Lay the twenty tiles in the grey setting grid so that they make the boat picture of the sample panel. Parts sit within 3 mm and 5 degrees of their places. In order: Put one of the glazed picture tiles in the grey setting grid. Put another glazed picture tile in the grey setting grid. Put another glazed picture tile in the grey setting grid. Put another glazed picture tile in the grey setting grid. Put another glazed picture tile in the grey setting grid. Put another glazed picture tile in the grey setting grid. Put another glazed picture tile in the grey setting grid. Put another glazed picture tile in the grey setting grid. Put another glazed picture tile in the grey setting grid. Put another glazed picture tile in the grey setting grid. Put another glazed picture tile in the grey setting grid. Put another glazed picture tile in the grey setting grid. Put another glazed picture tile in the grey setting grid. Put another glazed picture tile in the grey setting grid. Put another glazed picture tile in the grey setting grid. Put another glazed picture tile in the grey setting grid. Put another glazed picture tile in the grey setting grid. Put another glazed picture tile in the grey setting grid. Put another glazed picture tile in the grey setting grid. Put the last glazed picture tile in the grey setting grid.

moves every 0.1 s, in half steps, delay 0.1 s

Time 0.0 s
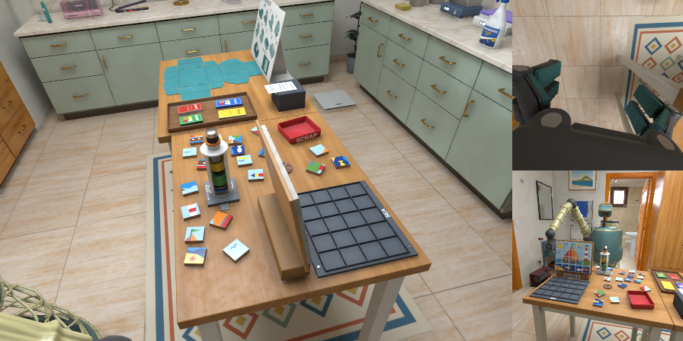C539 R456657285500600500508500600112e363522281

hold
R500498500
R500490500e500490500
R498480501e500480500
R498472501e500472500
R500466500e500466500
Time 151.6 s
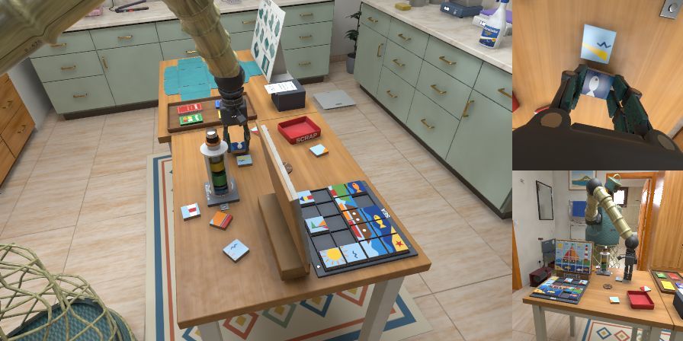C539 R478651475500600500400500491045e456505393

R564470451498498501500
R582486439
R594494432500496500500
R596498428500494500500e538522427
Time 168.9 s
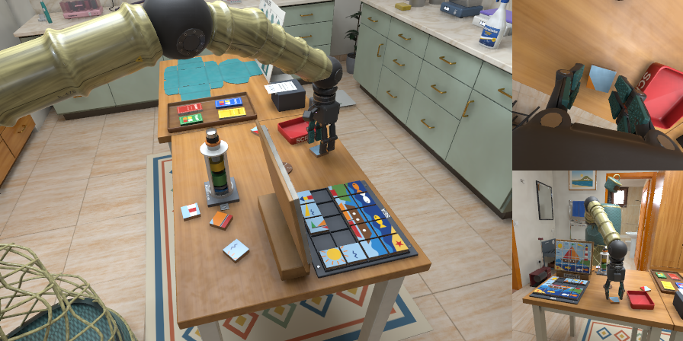C539 R544653470500600500456500590055e466538397

R500498500
hold
hold
R497500502
R496502505500498500500
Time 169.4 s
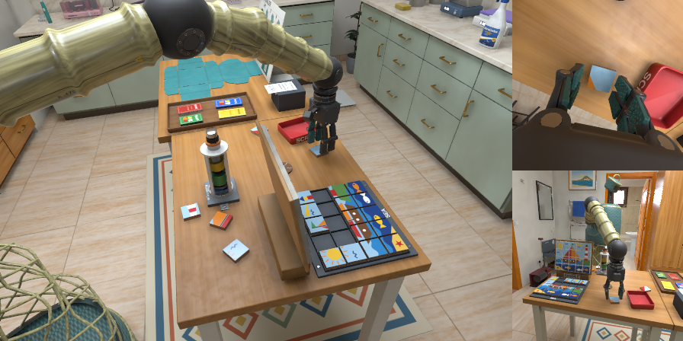C539 R544653470500600500456500590055e466538397

R496508505
R496512505500498500500
R497516502
R498518501
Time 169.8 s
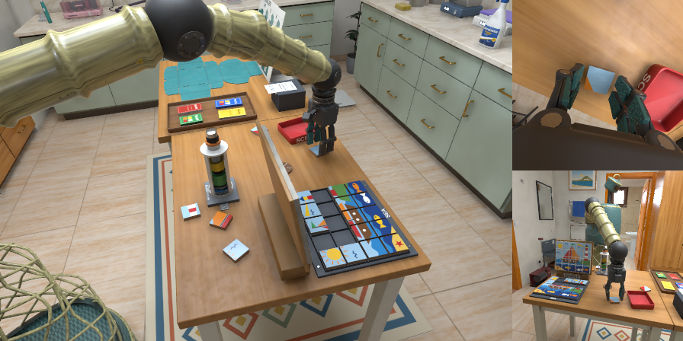C539 R543655471500600500454500589055e466540398

R500514500
R500508500
hold
hold
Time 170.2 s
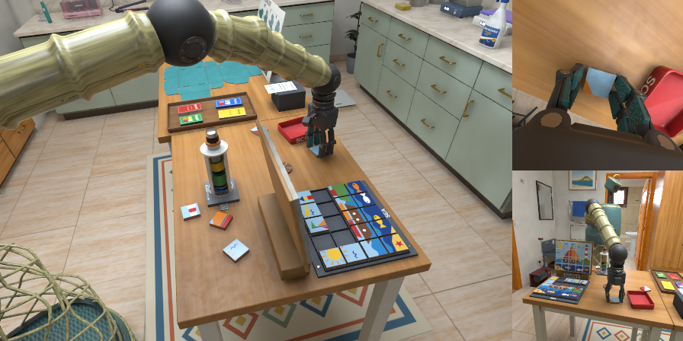C539 R543658471500600500454500589055e466542398

R498498501500500500475
hold
hold
hold
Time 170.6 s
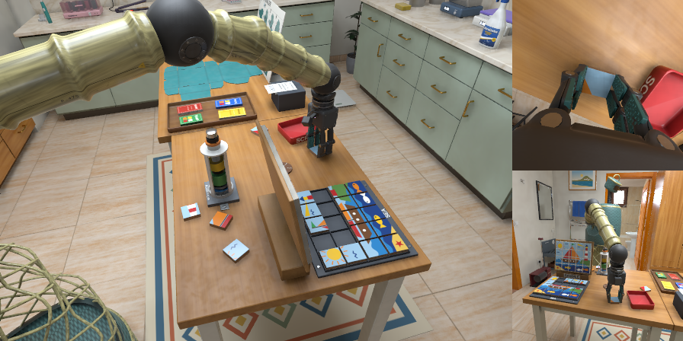C539 R543658471500600500454500589045e466542399

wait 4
R498500501
hold
hold
R497486499
R498468497
R497450485
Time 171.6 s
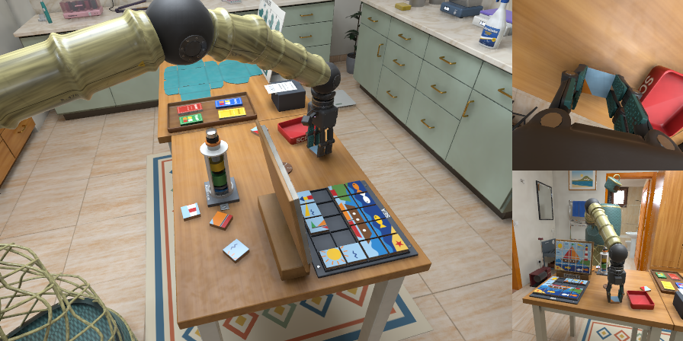C539 R543655471500600500454500589045e466539398

R497444466500502500500
R497456433500506500500
R493472402499510503500
R492488378501514502500
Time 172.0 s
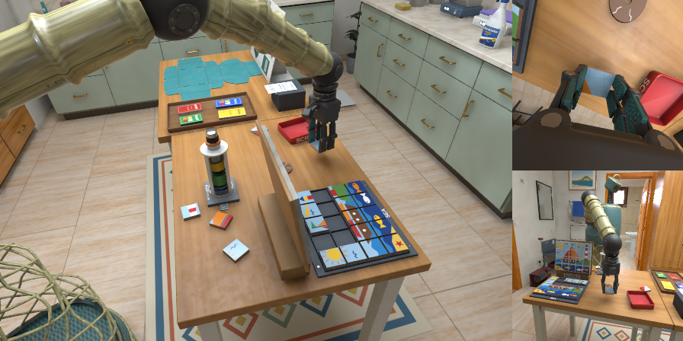C539 R542646457500600500458500591045e467524387

R494494370500516500500e514440407
R492498367498518501500
R490498368498518501500
R492500371498516501500
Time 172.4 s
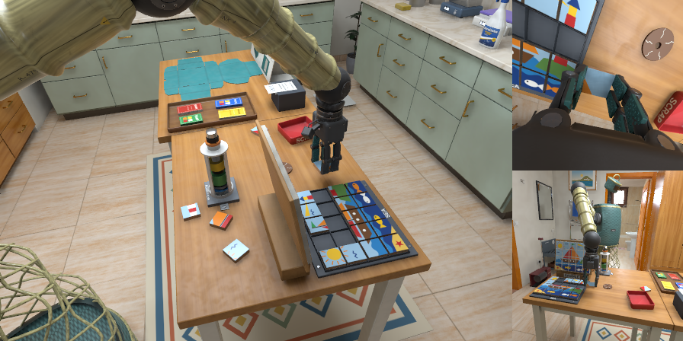C539 R541645429500600501470500595045e469511367

R493500380498514501500
R495508401498510501500
R495518427498506501500e505496453
R498522461
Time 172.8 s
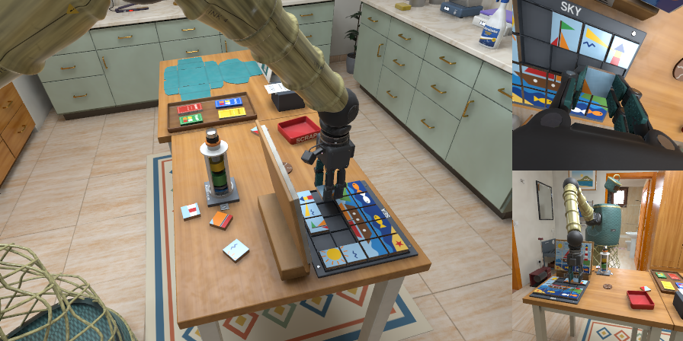C539 R540647407500600500478500597045e470507354

R499520484
R498512497
R497506499
hold
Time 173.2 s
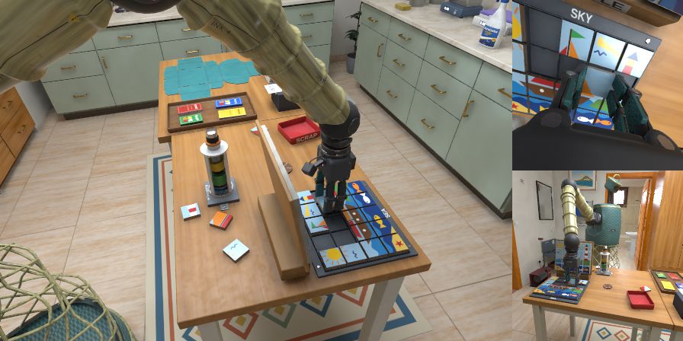C539 R540651405500600500478500598045e471508353

hold
R500498500500502500500
hold
R498498501
hold
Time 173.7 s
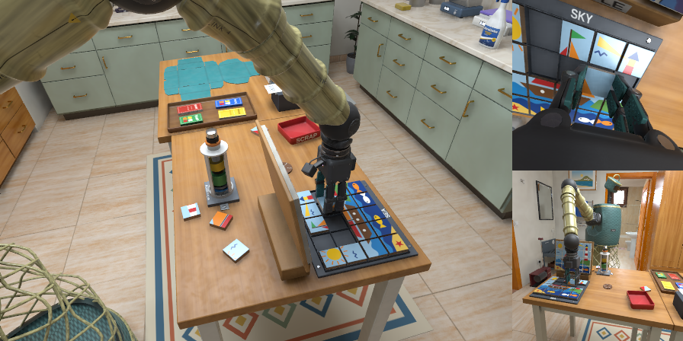C539 R540651404500600500479500598045e471509353

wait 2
R500504500
R501508502
R499514503
R499514503
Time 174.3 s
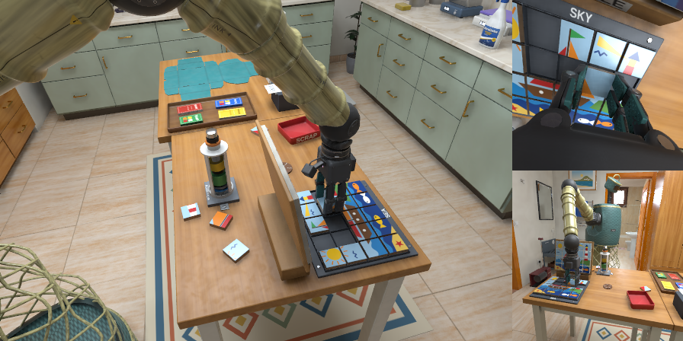C539 R540652405500600500479500598045e471510354

R500512500
R500510500
R498506501
R498502501
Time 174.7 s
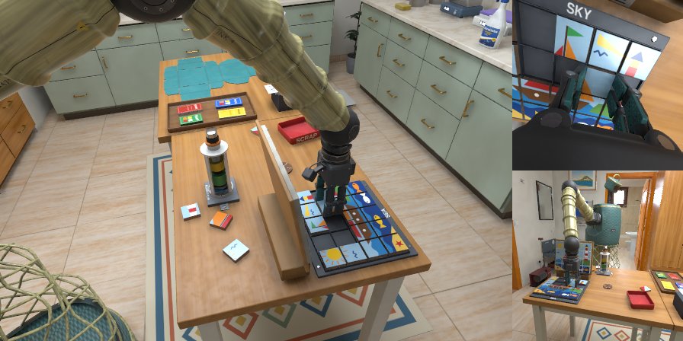C539 R540655405500600500479500598045e472512355

hold
hold
R498500501500500500510
hold
hold
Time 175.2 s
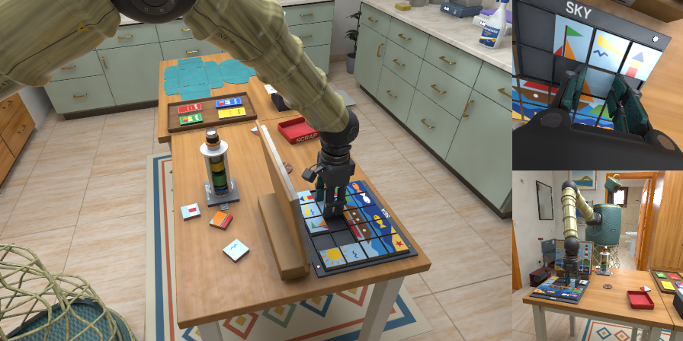C539 R540655405500600500479500598054e472512355

hold
hold
hold
R497486499
R497468499
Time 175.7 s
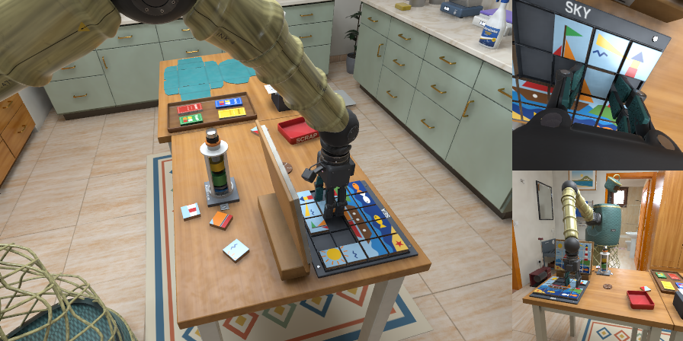C539 R540655405500600500479500598055e472511354

R493438500
R487412502e475440476
R475392502e466424470
R466382499500498500500e458416468
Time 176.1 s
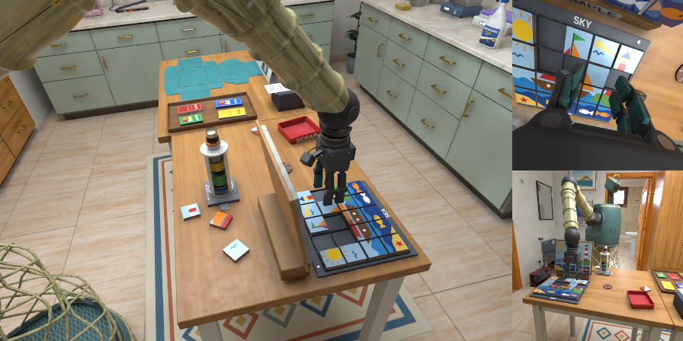C539 R537638405500600500479500598055e466499350

R461380499e450416468
R458378498e448420467
R456380495e444420465
R451384494498498501500e441424464
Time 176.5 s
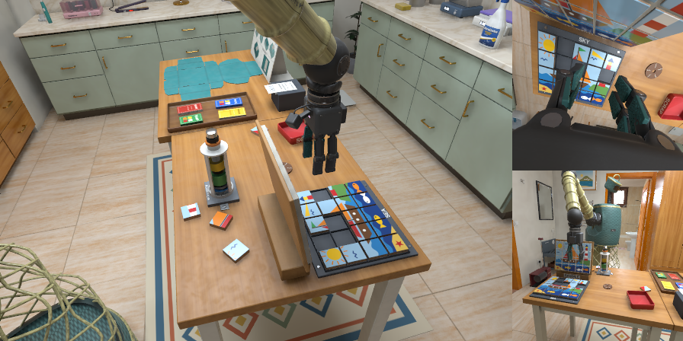C539 R529611404501600501478500597055e455480342

R447388492e440430463
R443394489
R436416487499498503500
R427444483499496503500
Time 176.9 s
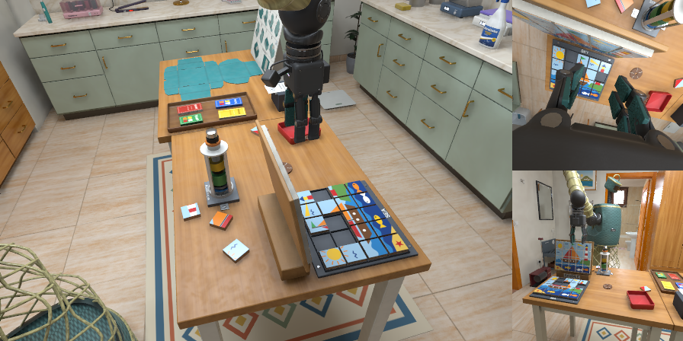C539 R516590401501600500476500597055e441466333

R410472480498496501500
R392490477498496501500e439454466
R388506478498496501500
R396522480501496502500
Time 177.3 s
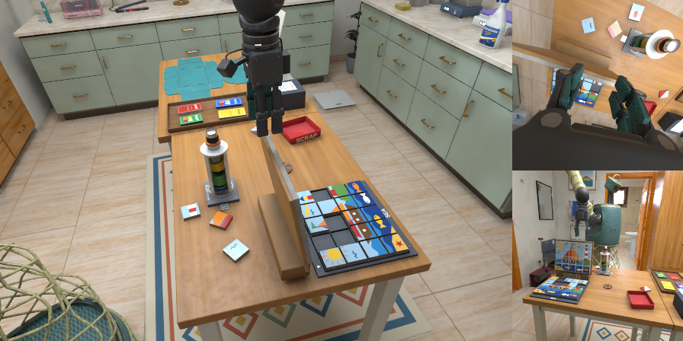C539 R495587397501600500473500596055e429456327

R410552487499496503500
R419580493498496501500
R425596501498496501500e514506543
R423600507
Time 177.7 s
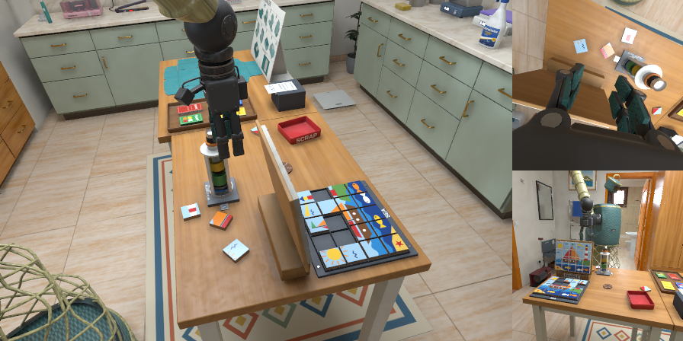C539 R477602395501600500470501595055e427454332

R426598510501498502500
R427598516500496500500
R430598524
R431600530500498500500
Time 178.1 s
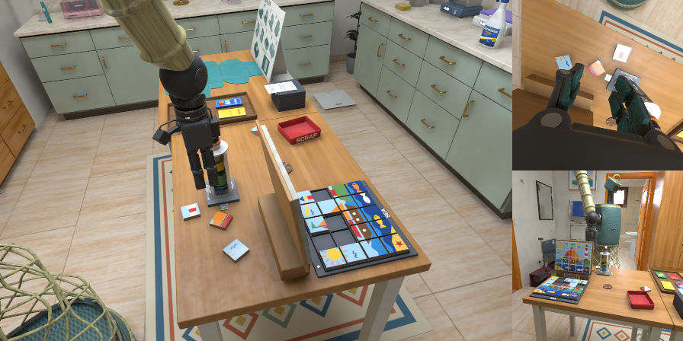C539 R461624398500600499468501595055e431458354

R438596536
R443594537501498502500
R457584533
R470568524
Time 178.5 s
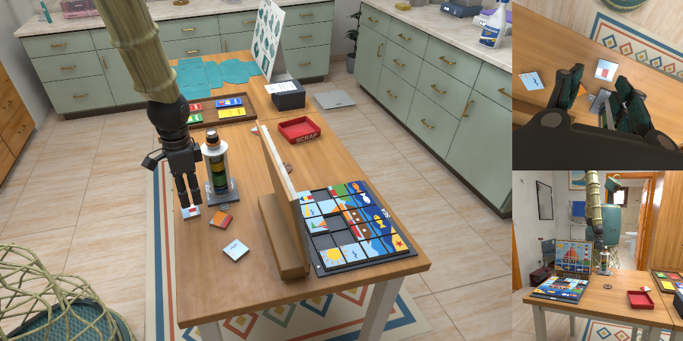C539 R449645406500600499467501594055e434470382

R484548513
R492530505502500499500
R498514504
hold
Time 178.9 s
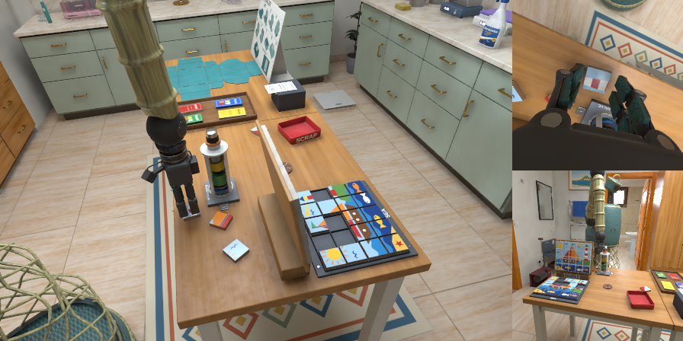C539 R447652408500600500467500594055e435476392

R500498500
hold
hold
hold
R503506498500498500500
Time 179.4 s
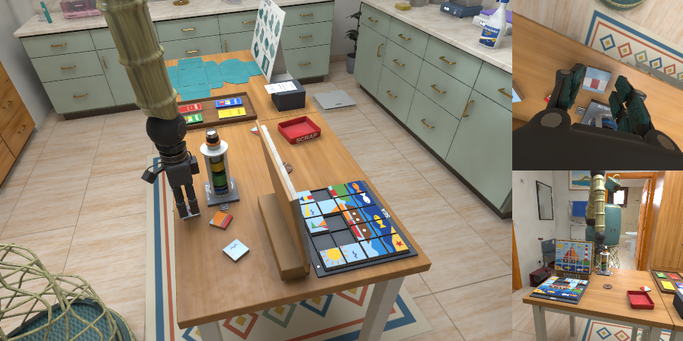C539 R447652408500600500467500594055e435476392

R506514498
R504520499
R502520499
R499514498
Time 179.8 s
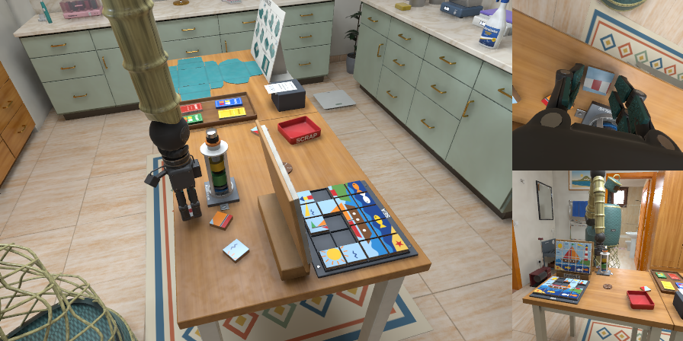C539 R448656408500600500466500594055e437479394

R497506499
hold
R500500500
R500500500500500500475
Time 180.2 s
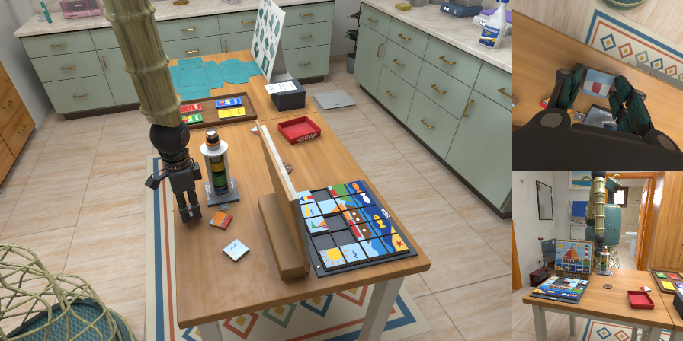C539 R448657407500600500466500594055e437480394

hold
hold
hold
hold
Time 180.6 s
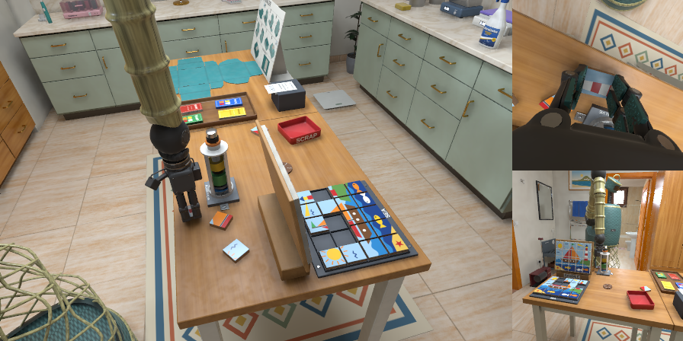C539 R448657407500600500466500594045e437480394

hold
R500486500
R500470500
R501442502
R506416501e479434420
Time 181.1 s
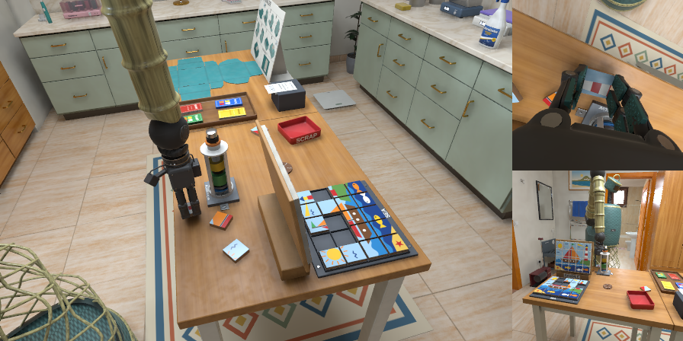C539 R448651408500600500466500594045e435474389

R511394502500502500500e475424392
R516384502500506500500
R519378504500506500500
R519378507498506501500
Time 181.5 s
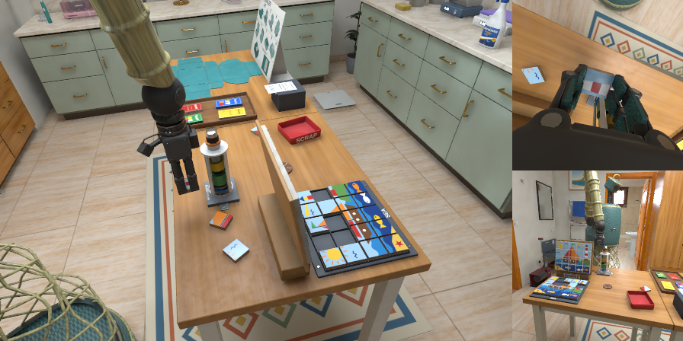C539 R452623408501600500470500595045e427458366

R523376509498508501500e457450394
R528382510500510500500
R539402515501514502500
R551424527498522501500
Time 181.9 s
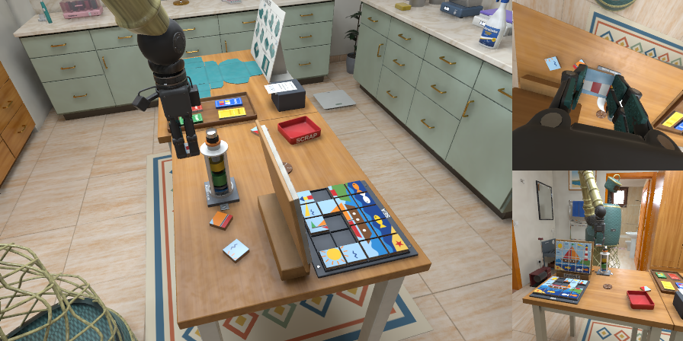C539 R457601410500600501477499597045e418449346

R567456540498532501500
R580480553500542500500e518516546
R593494561500554500500e526524569
R601500568501562497500e525530586
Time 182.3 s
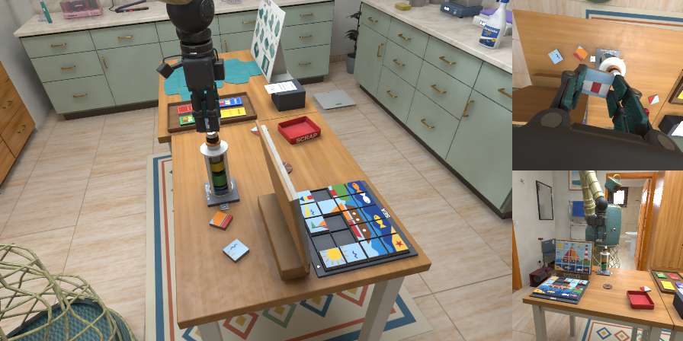C539 R477595422499600500514501599045e421451355

R599508567501566497500
R595518562501566497500
R591538548501560497500
R587558534502554499500
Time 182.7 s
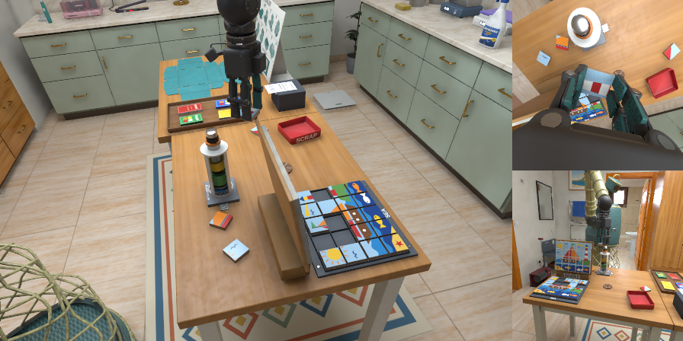C539 R495599433499600499553501585045e427461374

R585576521502552499500
R585584506501550497500e557576554
R586588489501548497500
R583588474501546497500
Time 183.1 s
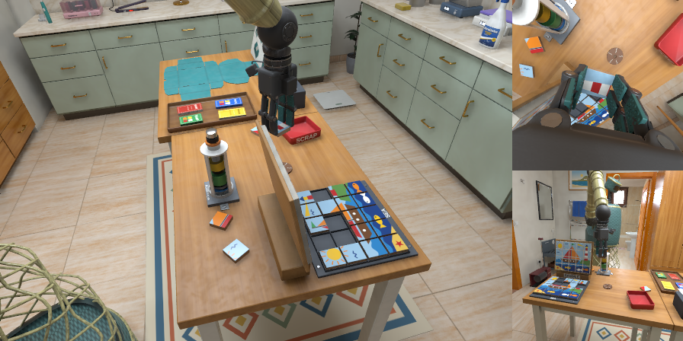C539 R514616435499600500581501559045e440477386

R577588461501542497500
R574588452501540497500
R568586444501536497500
R557582441499530498500
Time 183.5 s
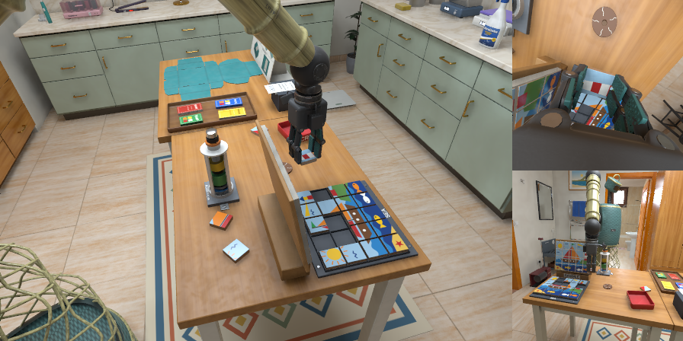C539 R530635426499600500595501532045e451493389

R541574449499520498500e543558486
R528564463502514499500e535548484
R513544480e522532493
R505526492499502498500e510518501
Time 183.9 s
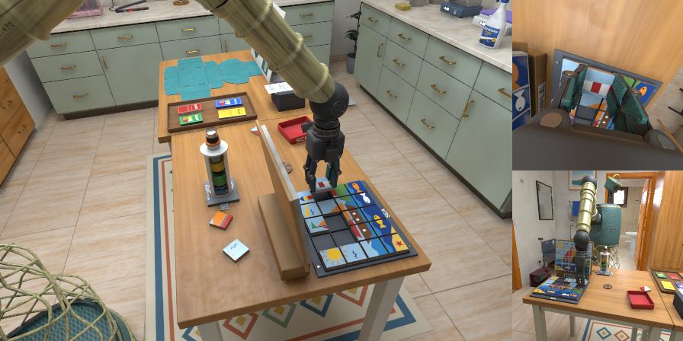C539 R537649418499600501598501521045e459504387

R500510500e504508502
R497504499e501504502
Re500502500
R499500498
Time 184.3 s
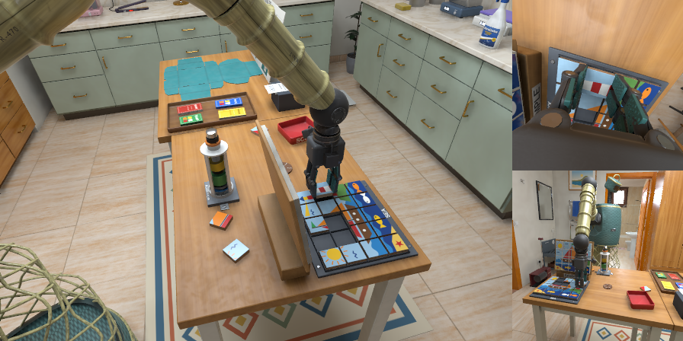C539 R537651417500600500598500521045e459505387

hold
hold
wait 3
R500502500
R500506500
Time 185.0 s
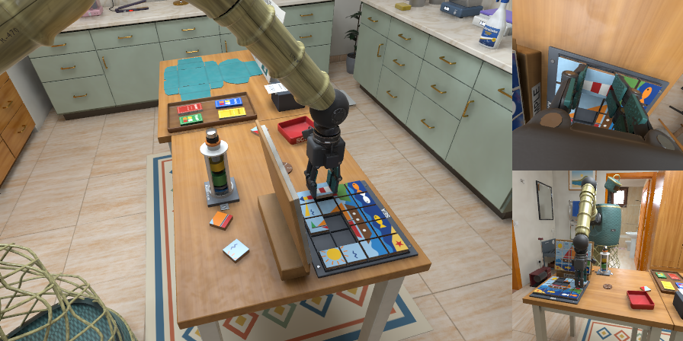C539 R537651417500600500598500521045e459506387

R498510501500502500500
R498510501
R498508501
R500506500
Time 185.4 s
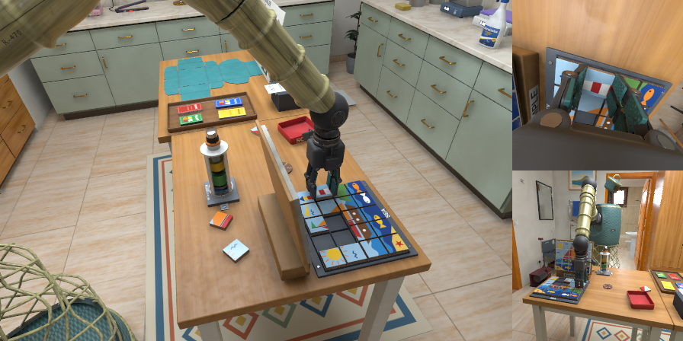C539 R537653418500600500598500521045e460507388

R500504500
hold
hold
R498498501500500500510
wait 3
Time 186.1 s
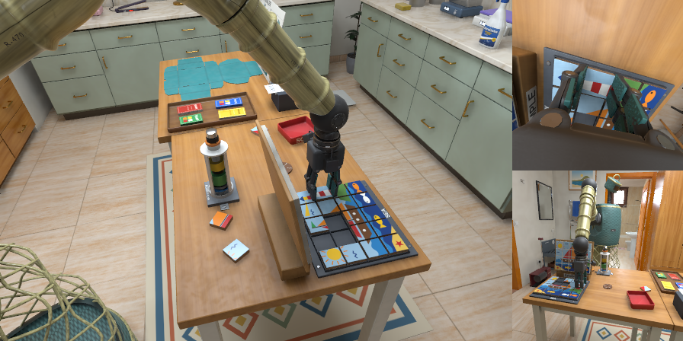C539 R537654417500600500598500521045e460508388

hold
hold
hold
hold
R499486498
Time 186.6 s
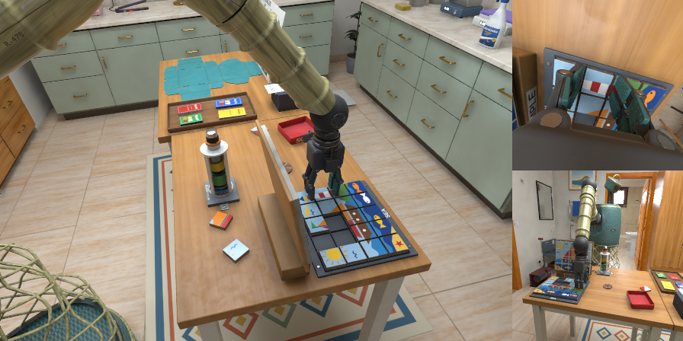C539 R537654418500600500598500521055e460508388

R498470501
R491450508500496500500
R480436520500488500500
R461428540500476500500
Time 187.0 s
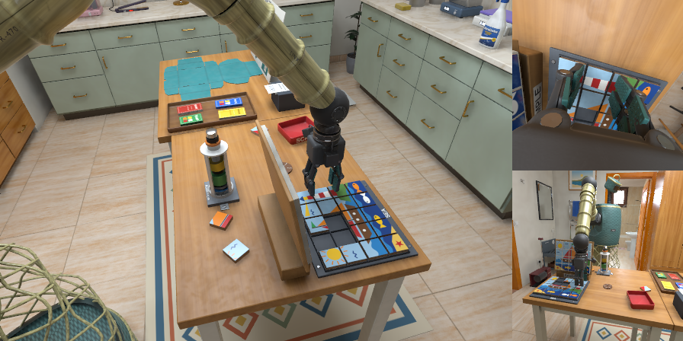C539 R536647418500600500597500523055e457501387

R442430557500462500500
R428432566500450500500
R422430567500440500500
R419430562498432501500e460438486
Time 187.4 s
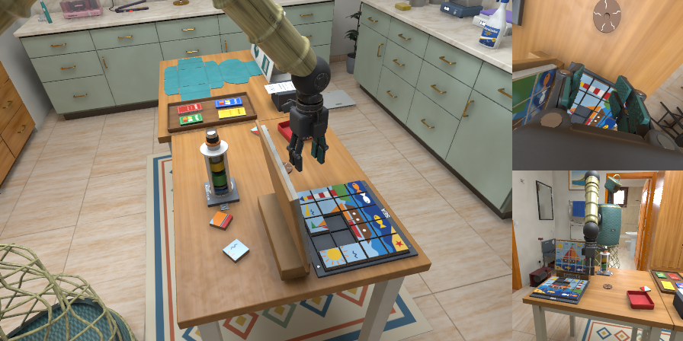C539 R523631431500600500586499552055e447487389

R414428558498426501500
R408428546501420502500
R402428533501416502500
R399426511499414503500
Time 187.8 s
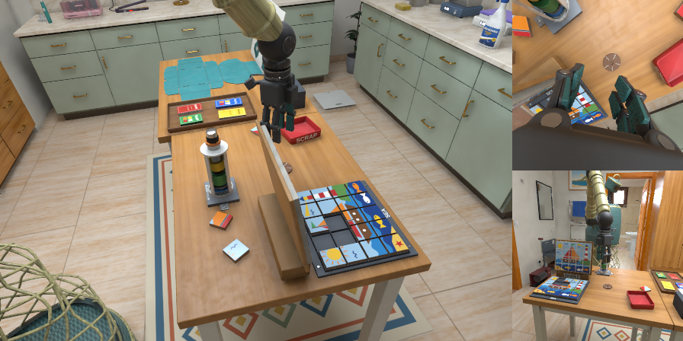C539 R504616442501600500544500590055e438473382

R403430487498416501500e473440418
R413434461501416502500e480446396
R425442439499418503500e487456382
R435462418499416503500
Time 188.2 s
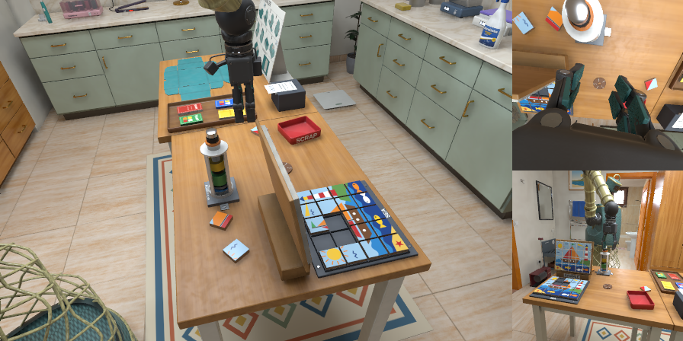C539 R484601438501600500482500598055e432461362

R445484405499416503500
R457498401499422503500
R465506406498432501500e514508383
R475522421498450501500
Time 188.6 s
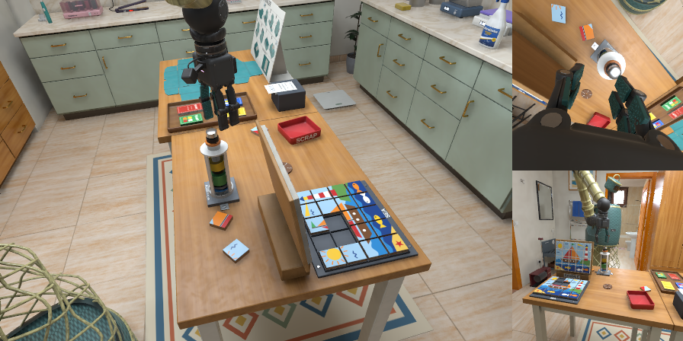C539 R473597418500600501429500570055e433459334

R484544439498464501500
R490578456498476501500
R493606467498482501500e543536522
R494618473498486501500e551544541
